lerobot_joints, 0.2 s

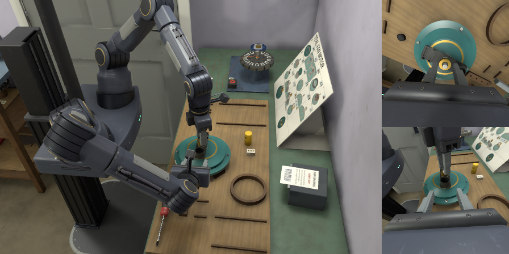R joints 50 44 28 91 23 72 -127, 454 -238 134, 1 91 -42, 100 -1 0, 52. L joints -34 56 8 78 -25 62 78, 455 -108 123, 0 0 -100, 40 -92 0, 36. Torso joints 530. Base. Camera 605 -986 958, -15 74 -66, 99 15 -6
{"right_j1.pos": 49.6, "right_j2.pos": 43.6, "right_j3.pos": 27.6, "right_j4.pos": 90.7, "right_j5.pos": 22.8, "right_j6.pos": 71.6, "right_j7.pos": -126.7, "right_grip.pos": 48, "left_j1.pos": -34.2, "left_j2.pos": 56.1, "left_j3.pos": 8.0, "left_j4.pos": 77.6, "left_j5.pos": -24.8, "left_j6.pos": 62.3, "left_j7.pos": 77.6, "left_grip.pos": 32, "t1.pos": 529.5, "forward.pos": 0.0, "left.pos": 0.0, "turn_left.pos": 0.0}

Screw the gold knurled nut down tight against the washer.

{"right_j1.pos": 49.6, "right_j2.pos": 43.6, "right_j3.pos": 27.6, "right_j4.pos": 90.7, "right_j5.pos": 22.8, "right_j6.pos": 71.6, "right_j7.pos": -126.7, "right_grip.pos": 48, "left_j1.pos": -38.0, "left_j2.pos": 55.9, "left_j3.pos": 1.9, "left_j4.pos": 77.7, "left_j5.pos": -19.5, "left_j6.pos": 61.0, "left_j7.pos": 104.0, "left_grip.pos": 32, "t1.pos": 529.0, "forward.pos": 0.0, "left.pos": -0.2, "turn_left.pos": 0.0}
